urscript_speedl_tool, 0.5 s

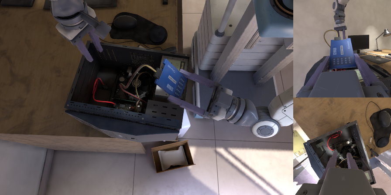R -170 467 304, -1 100 2, 63 -1 78, 28. L 58 494 211, -91 -16 38, 39 -2 92, 69. Camera 728, -5 94 34, 100 5 0

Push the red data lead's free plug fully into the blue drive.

speedl(in_tool([0.017, -0.004, 0.235, 0.06, 0.23, 0.26]), a=5) # right
rq_move(166) # right
speedl(in_tool([0.000, 0.000, 0.000, 0.00, 0.00, 0.00]), a=5) # left
rq_move(67) # left
